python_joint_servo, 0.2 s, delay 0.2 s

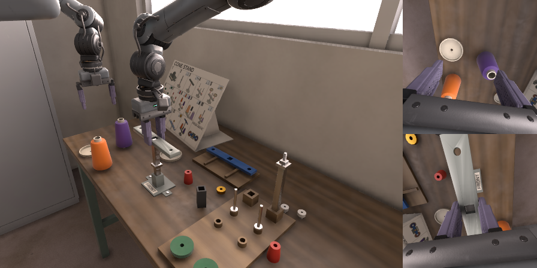R joints 78 3 -116 105 -67 -19 99, 286 13 173, 0 0 -100, -100 -4 0, 32. L joints 73 80 -116 128 -56 -27 33, 244 360 184, 0 0 -100, 99 -13 0, 94. Torso joints 553. Base. Camera -9 -592 528, 54 70 -46, 80 -61 1
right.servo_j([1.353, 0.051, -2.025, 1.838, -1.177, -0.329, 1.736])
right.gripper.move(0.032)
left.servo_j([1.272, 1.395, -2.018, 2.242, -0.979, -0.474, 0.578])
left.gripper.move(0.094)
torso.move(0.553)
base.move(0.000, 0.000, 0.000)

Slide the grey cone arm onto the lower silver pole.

right.servo_j([1.290, 0.041, -2.069, 1.756, -1.120, -0.367, 1.667])
right.gripper.move(0.022)
